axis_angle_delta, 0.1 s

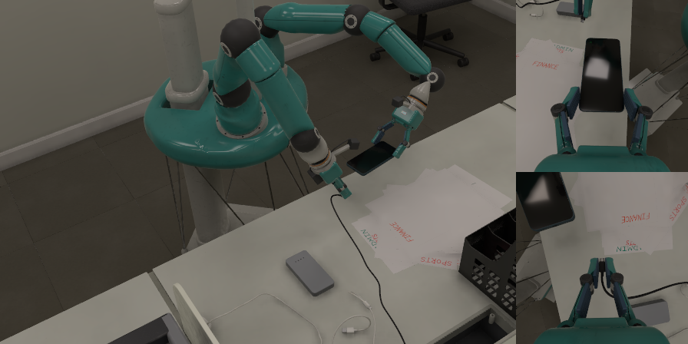R 405 -369 122, 39 22 -89, 59 -81 5, 10. L 498 -168 122, -47 -60 -65, -79 62 0, 71. Camera 581 -1623 1276, -24 72 -65, 97 25 -8

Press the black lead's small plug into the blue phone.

right position: -0.9 1.5 0.1; rotation: 0.59 -0.29 0.75 9.4; gripper: 0.0
left position: 0.0 0.0 0.0; rotation: -0.98 0.17 0.11 0.2; gripper: 6.0
